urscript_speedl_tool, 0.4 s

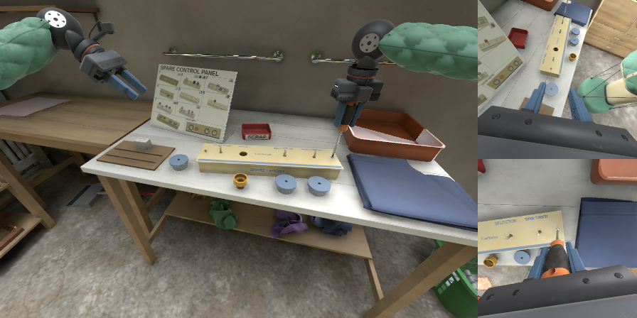R 318 250 535, 0 100 0, 100 0 1, 33. L -291 168 563, 71 71 -5, -7 0 -100, 44. Base. Camera 439, 0 59 81, 100 0 0

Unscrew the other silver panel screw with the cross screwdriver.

speedl(in_tool([0.004, -0.006, -0.010, 0.01, -0.01, 1.78]), a=5) # right
rq_move(255) # right
speedl(in_tool([0.000, 0.000, 0.000, 0.00, 0.00, 0.00]), a=5) # left
rq_move(152) # left
set_base([0.000, 0.000, 0.000])
